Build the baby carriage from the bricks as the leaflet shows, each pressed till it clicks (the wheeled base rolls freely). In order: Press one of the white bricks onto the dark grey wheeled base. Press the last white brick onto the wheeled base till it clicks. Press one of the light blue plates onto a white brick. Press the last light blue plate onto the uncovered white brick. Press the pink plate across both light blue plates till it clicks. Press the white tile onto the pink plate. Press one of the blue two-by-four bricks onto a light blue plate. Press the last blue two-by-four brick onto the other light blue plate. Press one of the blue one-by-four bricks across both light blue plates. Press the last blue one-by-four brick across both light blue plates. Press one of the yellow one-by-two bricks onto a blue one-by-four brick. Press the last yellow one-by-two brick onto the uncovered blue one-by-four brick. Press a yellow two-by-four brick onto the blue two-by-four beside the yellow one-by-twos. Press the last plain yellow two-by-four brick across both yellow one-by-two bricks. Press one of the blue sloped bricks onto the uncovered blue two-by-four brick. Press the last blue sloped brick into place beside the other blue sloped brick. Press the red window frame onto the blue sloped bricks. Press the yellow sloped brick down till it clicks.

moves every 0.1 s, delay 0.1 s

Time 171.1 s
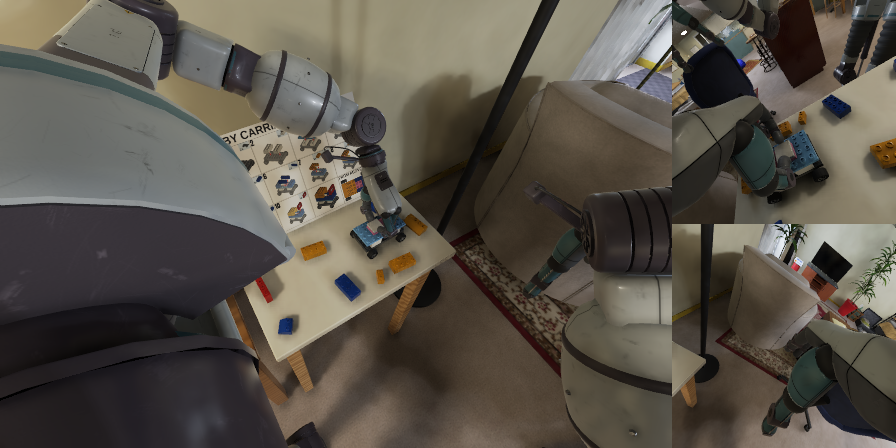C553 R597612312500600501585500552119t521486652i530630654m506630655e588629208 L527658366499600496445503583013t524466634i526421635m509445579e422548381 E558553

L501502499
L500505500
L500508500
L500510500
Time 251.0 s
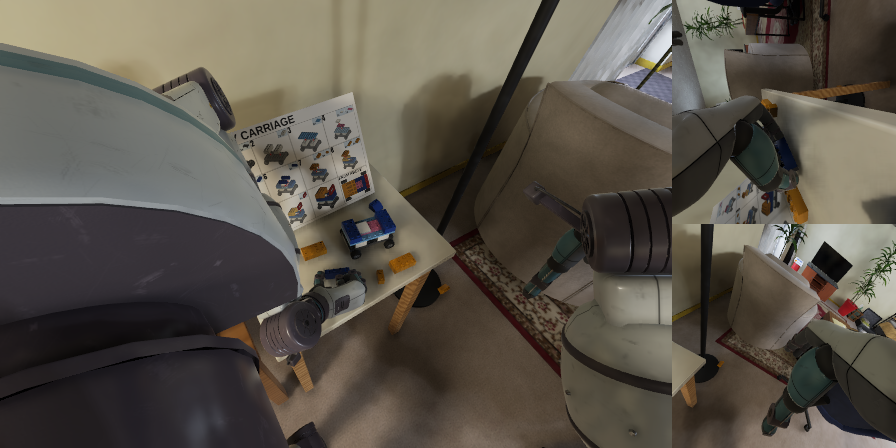C553 R597612312500600501585500552119t521486652i530630654m506630655e588629208 L502670336486556581401491489042t521484653i521400655m508444579e436580378 E558553

Lt500505500i500495500m500502509
Lm500502509
Lt500499500m500500507
Lm500500505
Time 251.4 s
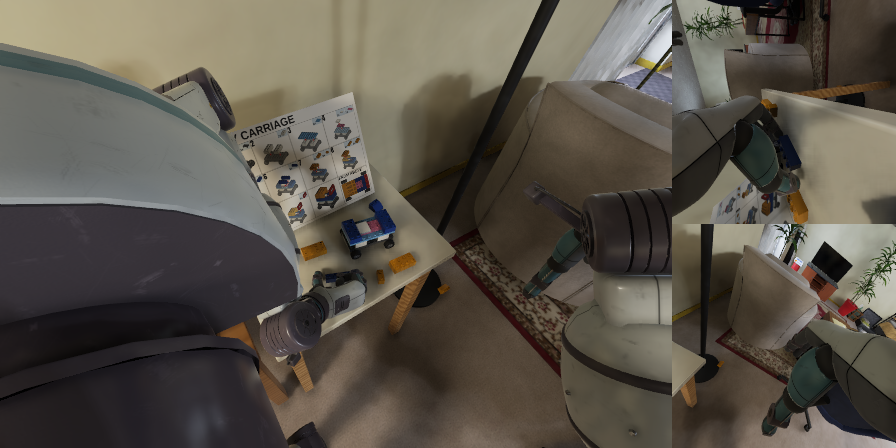C553 R597612312500600501585500552119t521486652i530630654m506630655e588629208 L502670336486556581401491489049t521490653i521394655m508446589e436580378 E558553

hold
hold
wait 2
L500498500
L499494499
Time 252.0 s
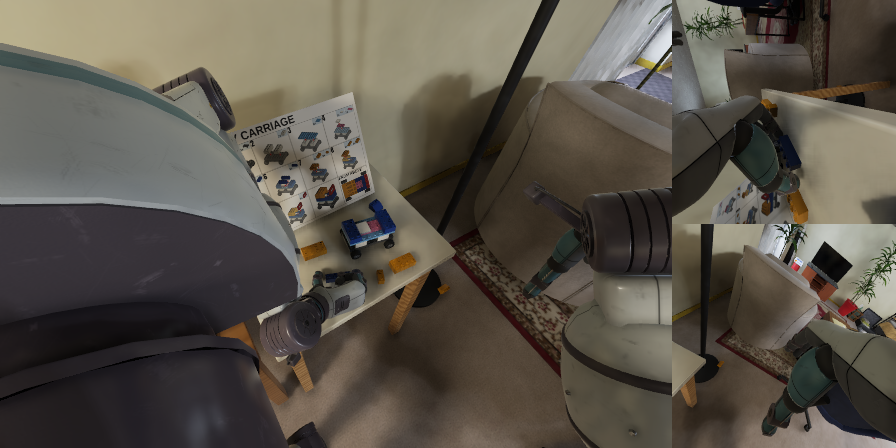C553 R597612312500600501585500552119t521486652i530630654m506630655e588629208 L502670336486556581401491489048t521489653i521394655m508446592e436580378 E558553

L499490500
L500488500
L500488500
L500489500
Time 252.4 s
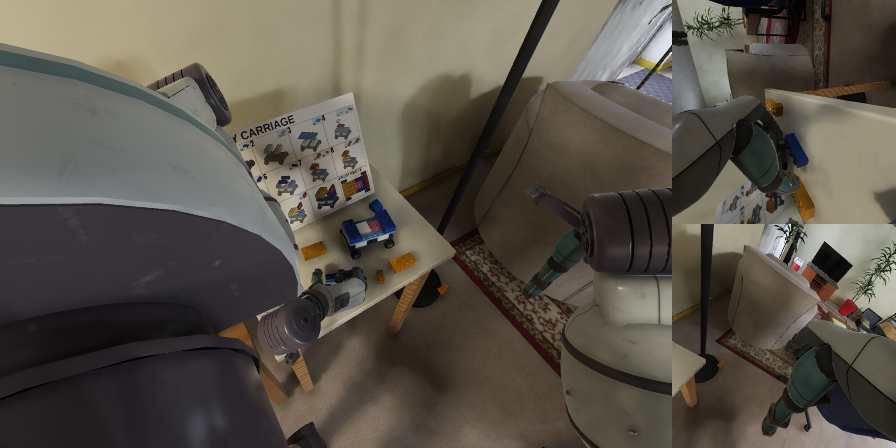C553 R597612312500600501585500552119t521486652i530630654m506630655e589629208 L502666336486557581401491489048t521489653i521394655m508446592e434578378 E558553

L500493501
L501497500
hold
hold
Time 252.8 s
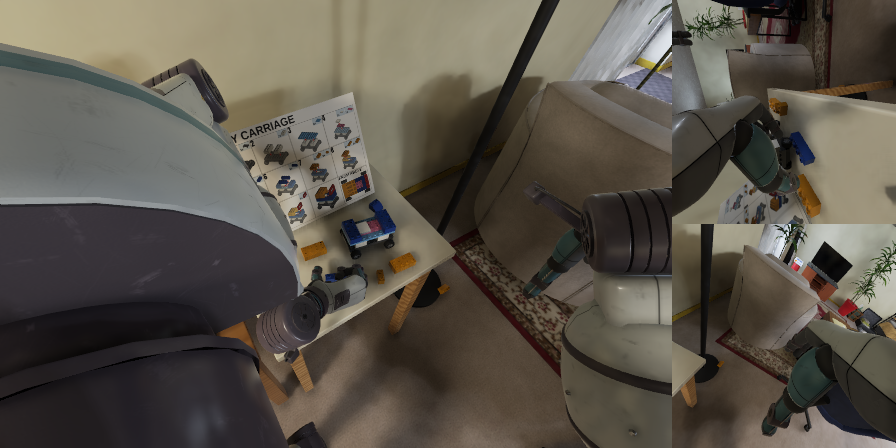C553 R597612312500600501585500552119t521486652i530630654m506630655e588629208 L502664336486557581401491489048t521489653i521394655m508446592e433577378 E558553

hold
L499497500
L499495500
L500496500e503497502
Le504499502
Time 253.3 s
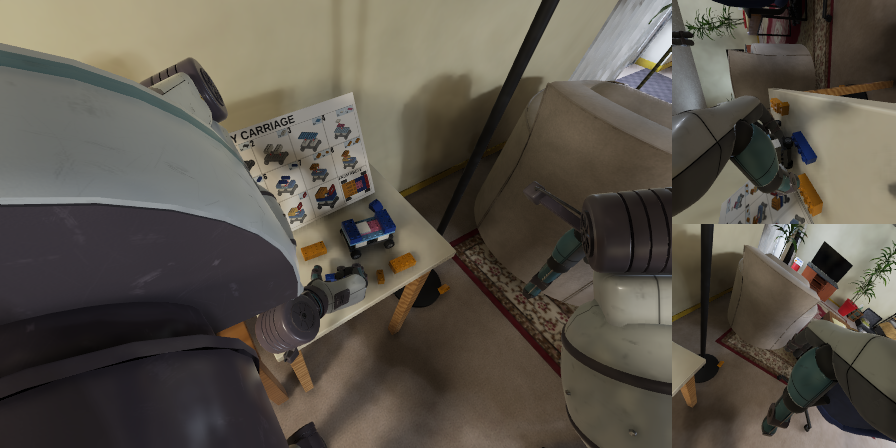C553 R597612312500600501585500552119t521486652i530630654m506630655e588629208 L502662336486557581401491489048t521489653i521394655m508446592e432576378 E558553

hold
hold
hold
Lt500503500i500497500
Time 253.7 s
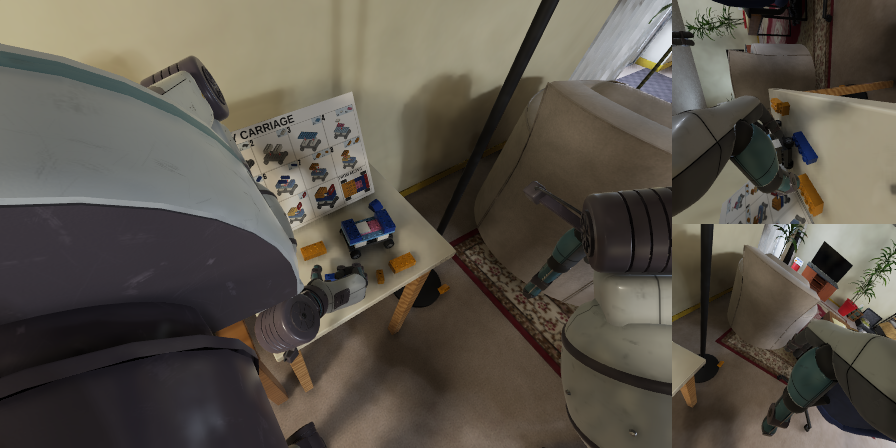C553 R597612312500600501585500552119t521486652i530630654m506630655e588629208 L502662336486556581401491489048t521489653i521394655m508446592e433576379 E558553

Lt500510501i500489501
Lt501517500i501481499
Lt501519499i501482498
Lt501515498i501488498
Lt500508498
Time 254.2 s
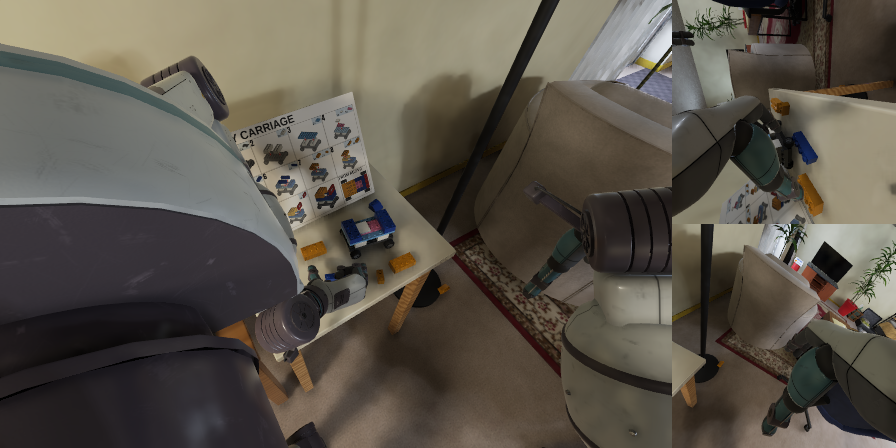C553 R597612312500600501585500552119t521486652i530630654m506630655e588629208 L502662336486556581401491489075t521506654i521376654m508446592e433576379 E558553

hold
hold
L501495502501499500500t500495502i500502501
L503489505503498499500t500492502i500505501
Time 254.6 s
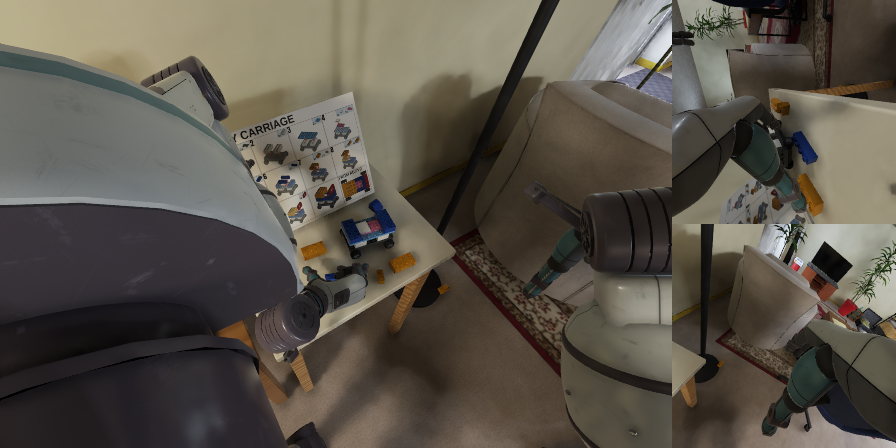C553 R597612312500600501585500552119t521486652i530630654m506630655e588629208 L502662336486556581401491489084t522514651i522373654m508446592e433576379 E558553

L507482513503494498500t500489501i499508501
L511479521502491497500t500489500i499509500
L514478529501488495500t500491500i500510500
L513480533499487494500i500510500
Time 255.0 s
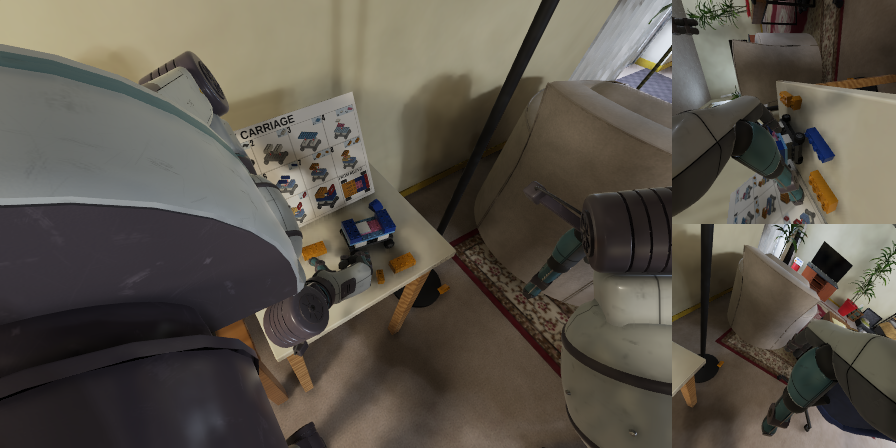C553 R597612312500600501585500552119t521486652i530630654m506630655e588629208 L504655341481554582402494481068t521503655i521382655m508446592e433574379 E558553

L513480536497487493500t500498498i500510500
L512479536496487492500t500495499i500510495
L512479536495487491500t500491500i501510489e487472504
L511479537494488491500t500491499i502510485
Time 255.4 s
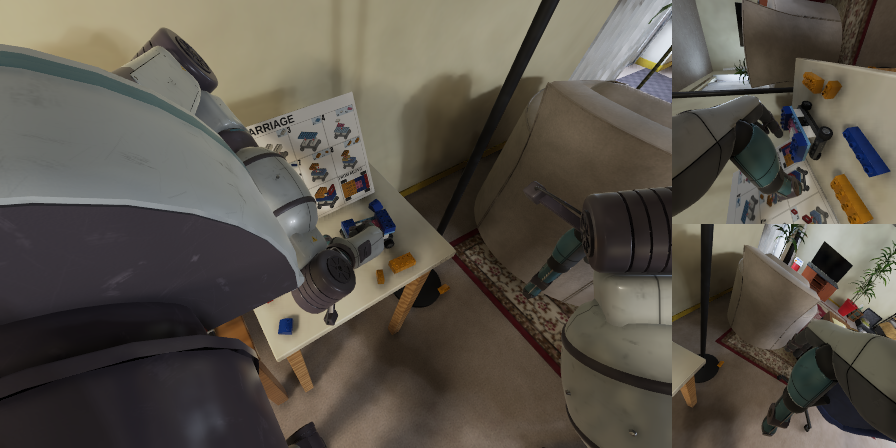C553 R597612312500600501585500552119t521486652i530630654m506630655e588629208 L509647356471559575407502463054t522496653i521396654m508446592e429565381 E558553

L511479538493488492500t501490492i503509486
L511481538493488492500t502489484i502509491
L512481539493489491500t502490482i502509496
L512482540493489491500t501492488i501510499
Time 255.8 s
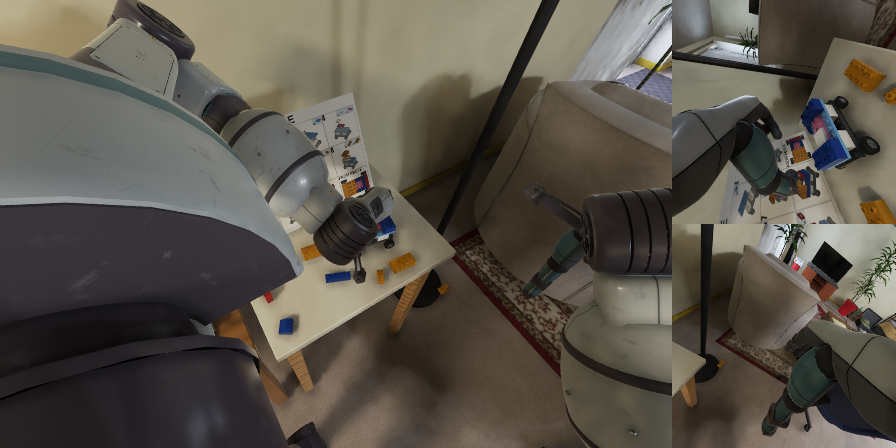C553 R597613312500600501585500552119t521486652i530630654m506630655e588629208 L514640371466570563416508446034t523482645i525409636m508446592e423555381 E558553

L512483541493488491500t500492495i500505500
L512484539494487491500t500491498i501505500
L509486530495488491500t500492499
L503489516495489492500t500497500i500502500
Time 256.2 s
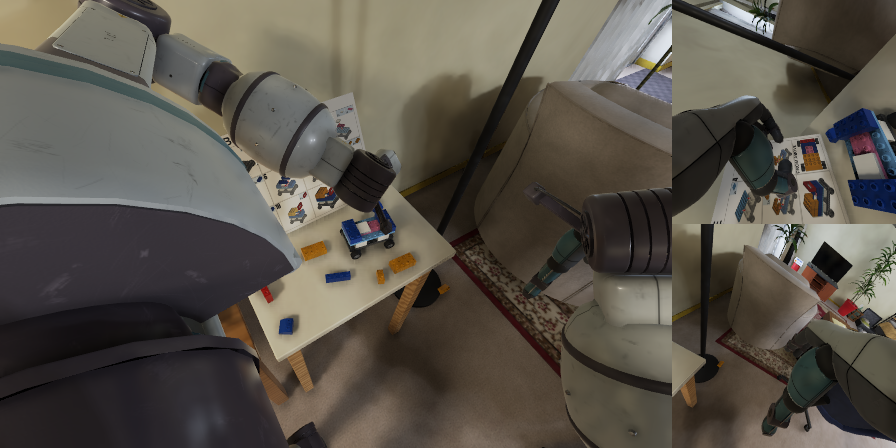C553 R597613312500600501585500552119t521486652i530630654m506630655e589629208 L519633387465580550429512431019t524471633i526418635m508446592e419548380 E558553

L495496491495489492500t500498500
L487503469495488491500t500498500
L483508458496488491500t500496500
L483510457496487491500t500499499i500503499
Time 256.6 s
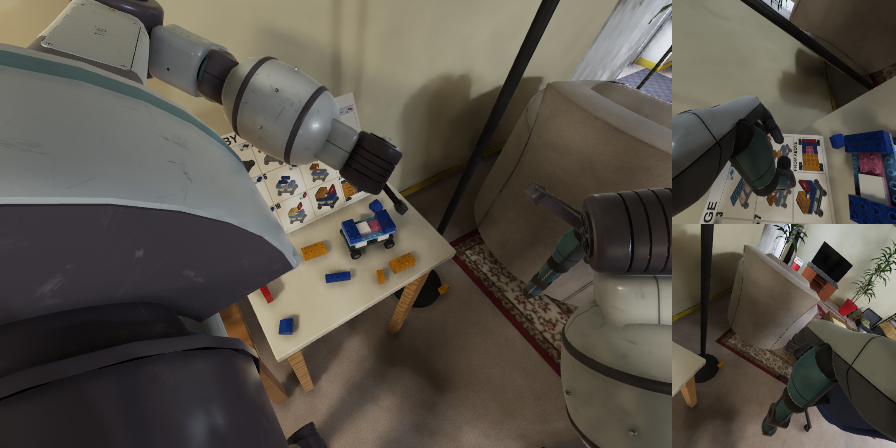C553 R597613312500600501585500552119t521486652i530630654m506630655e588629208 L518631385469587537443514419013t524466633i526420635m508446592e417547380 E558553

L485513459496486492500t500499500i500501500
L487516462496485493500i500501500e517513505
L489520464495484494500t501496499i501503499m500500498
L489521467495483495500t500499500i500499500m500500501
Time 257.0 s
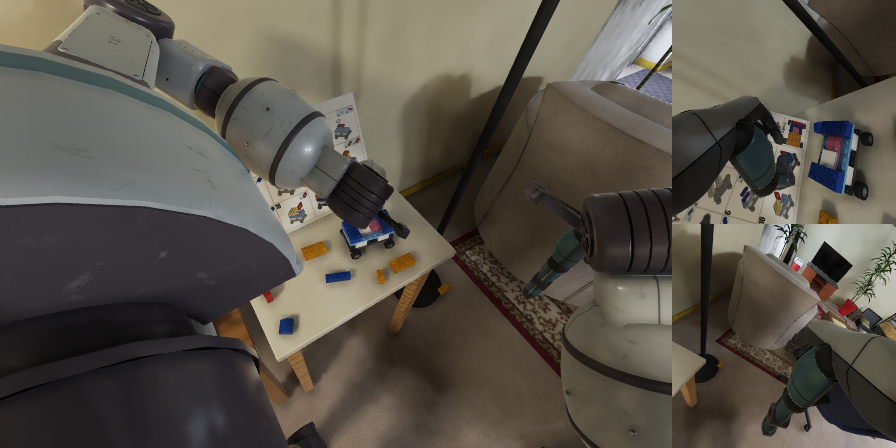C553 R597612312500600501585500552119t521486652i530630654m506630655e589629208 L511636367474593527462516409010t524464633i526421635m508446592e420551380 E558553

L489522467496483496500
L490522468497483496500
L489521470498483495500
L489520472499483494500
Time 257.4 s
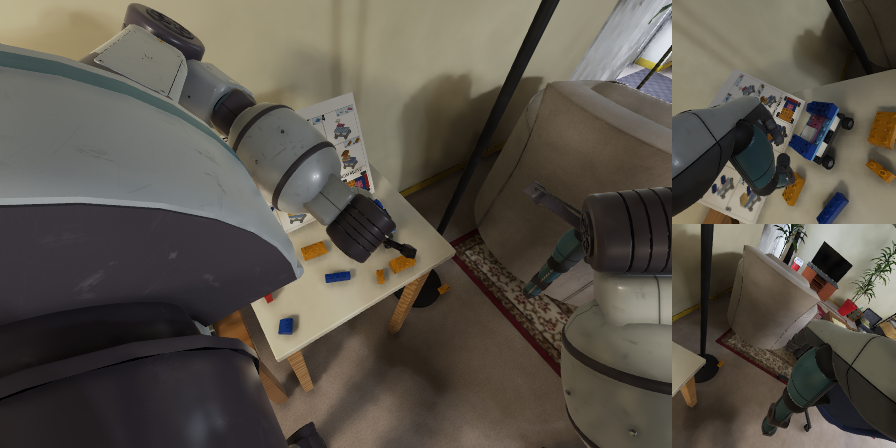C553 R597612312500600501585500552119t521486652i530630654m506630655e588629208 L507645353476596515487512402009t524463633i526421635m508446593e429560382 E558553

L489521474499485492500e513520498
L490524476499487491500e509517498
L490528481498491489500
L491533485498495489500
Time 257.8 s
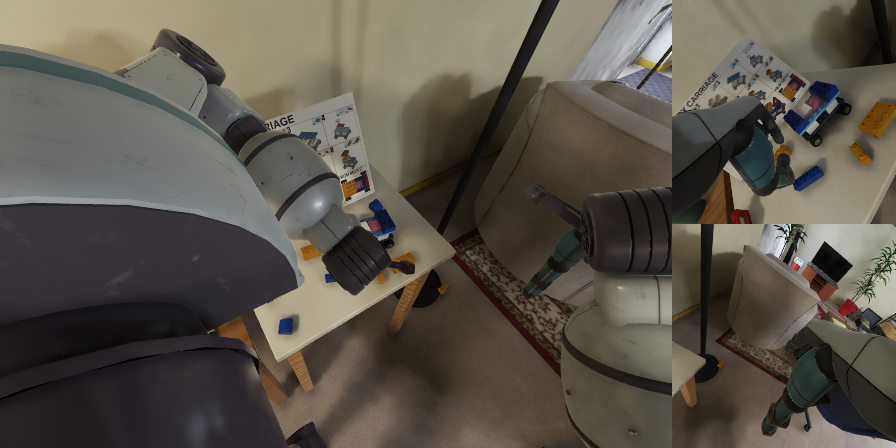C553 R597612312500600501585500552119t521486652i530630654m506630655e588629208 L503654342485598510510511401009t524463633i526420635m508446593e434568381 E558553

L493531491498498492500
L497524496498500495500
L499513499
L500504500499501499500
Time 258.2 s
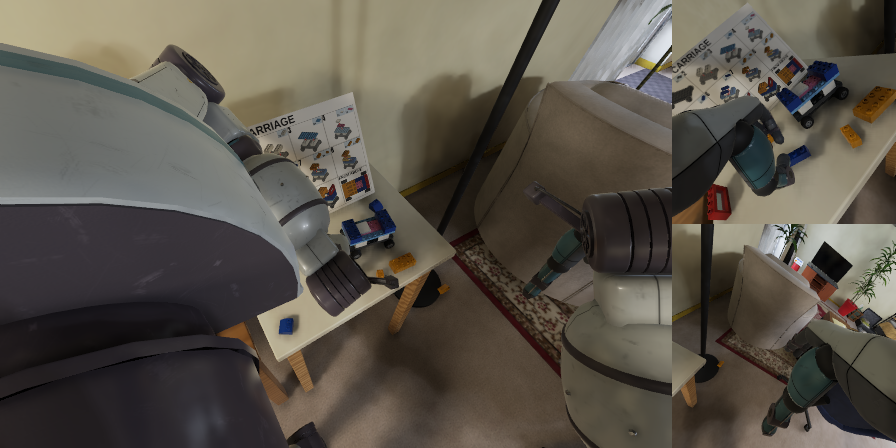C553 R597612312500600501585500552119t521486652i530630654m506630655e589629208 L501667337497600507516507402009t524463633i526420635m508446593e432573379 E558553

L500500500
hold
hold
L500502499
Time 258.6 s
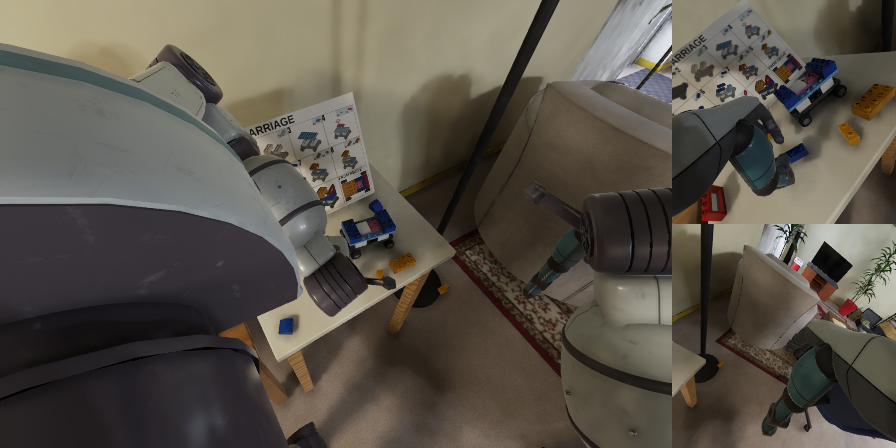C553 R597612312500600501585500552119t521486652i530630654m506630655e588629208 L501668338498600506515506401009t524463633i526420635m508446593e431572379 E558553

L501504498500500499500
L501508498
L501509499
L500509500
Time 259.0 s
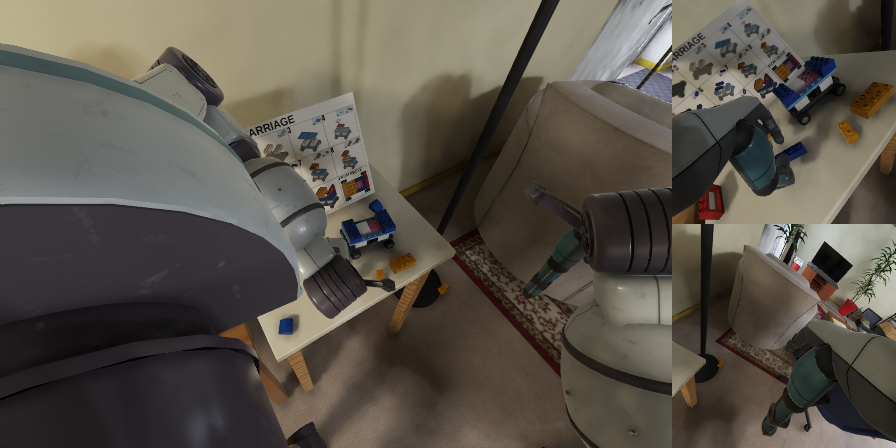C553 R597612312500600501585500552119t521486652i530630654m506630655e588629208 L501669337498600506515506401009t524463633i526420635m508446593e431573379 E558553

L500506500
L500503500
hold
hold
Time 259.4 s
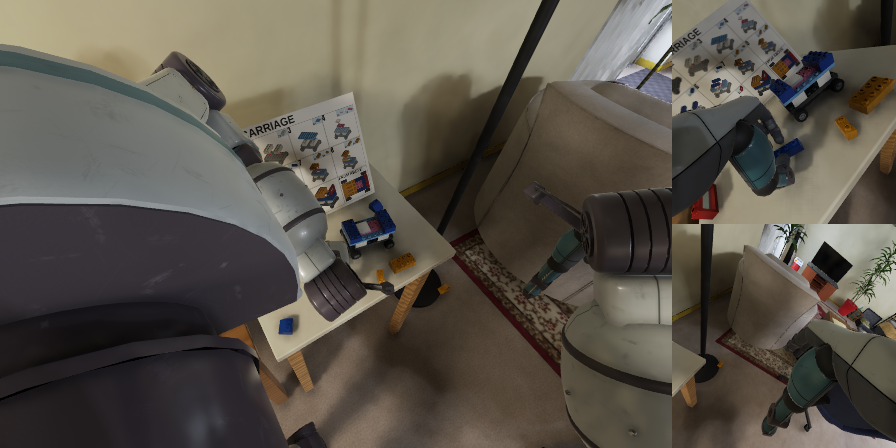C553 R597612312500600501585500552119t521486652i530630654m506630655e588629208 L501672337498600506515506401009t524463633i526420635m508446593e432575378 E558553

Lt500497500i500503500
Lt500496500i500504500
Li500504500
Lt500497500i501504500
Li501504500
Lt500497500i501504500
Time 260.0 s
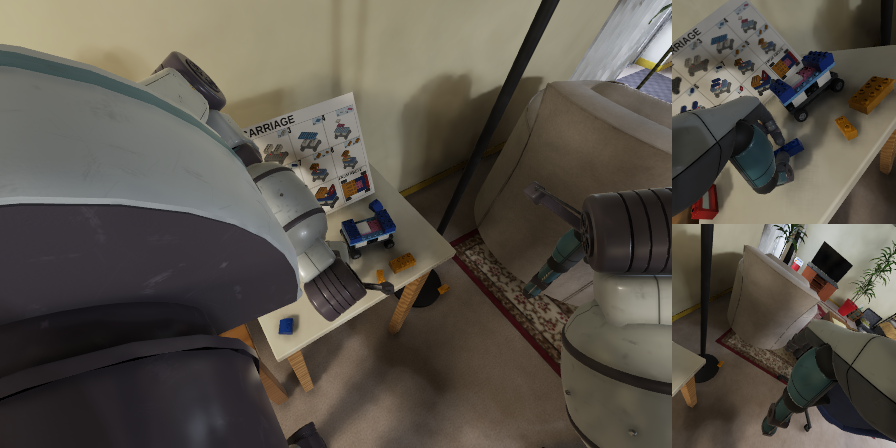C553 R597612312500600501585500552119t521486652i530630654m506630655e588629208 L501672337498600506515506401003t524459633i527425635m508446593e432575378 E558553

Lt500497500i500504500
Lt500501500i500501500
Lt500498498i500503498m500500498
Lt501495497i501505497m500501496
Lt501493497i501506497
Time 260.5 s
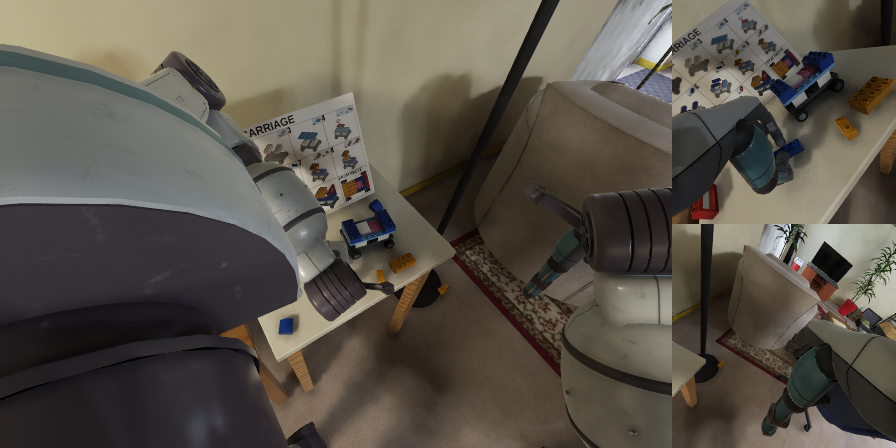C553 R597612312500600501585500552119t521486652i530630654m506630655e588629208 L501672337498600506515506401001t524458633i527428635m508446593e431575378 E558553

Lt501492497m500500496
Lm500500496
Li501507497m500500496
Lm500500496
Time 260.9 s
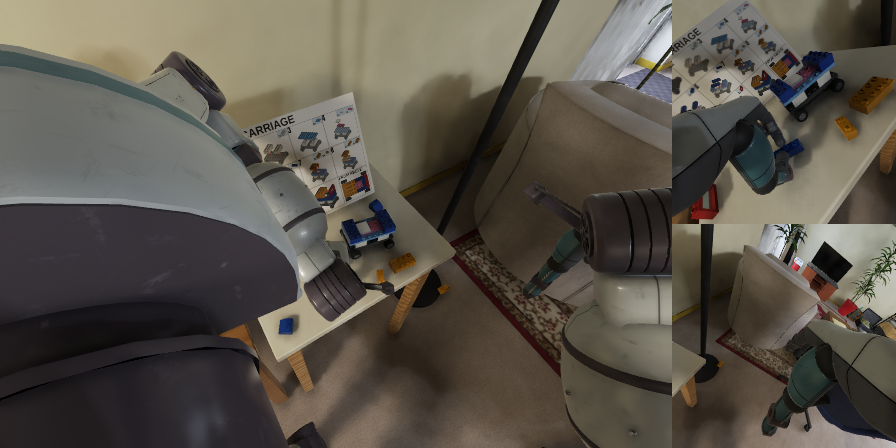C553 R597612312500600501585500552119t521486652i530630654m506630655e588629208 L501672337498600506515506401001t524458633i527428635m509446588e432575378 E558553

L501499501
L502497502m500500496
L506493504500499500500
L510489505500498500500m500499497e506495504
